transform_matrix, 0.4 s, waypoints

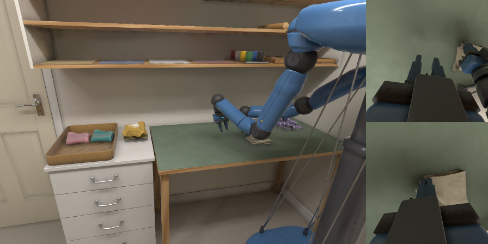R 547 112 29, 34 -38 -86, -8 -92 38, 2. L 515 310 97, 19 -34 -92, -5 -94 34, 27. Base. Camera -646 844 620, 91 -20 -36, -21 -98 2
right matrix: 0.936 -0.081 0.343 0.547 0.061 -0.921 -0.384 0.112 0.347 0.381 -0.857 0.029; gripper: 0.002
left matrix: 0.979 -0.053 0.194 0.515 0.016 -0.941 -0.339 0.310 0.201 0.335 -0.921 0.097; gripper: 0.027
base: 0.000 0.000 0.000

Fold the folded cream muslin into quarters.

right matrix: 0.936 -0.081 0.342 0.545 0.061 -0.921 -0.384 0.113 0.347 0.381 -0.857 0.027; gripper: 0.011
left matrix: 0.979 -0.054 0.195 0.515 0.016 -0.940 -0.340 0.310 0.201 0.336 -0.920 0.097
